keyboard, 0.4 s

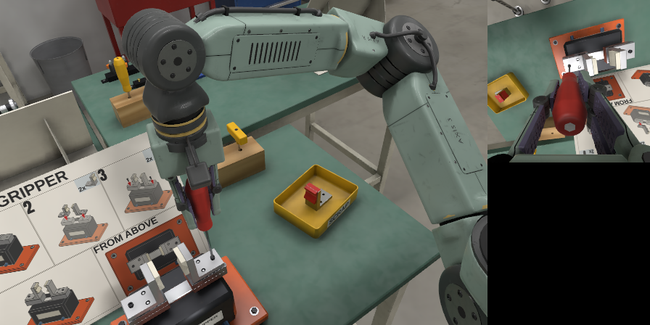R -96 411 362, 0 100 -1, -95 0 -32, 26. Base. Camera 697, -5 67 74, 100 8 0

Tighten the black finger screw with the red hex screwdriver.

> s1 e42 x8
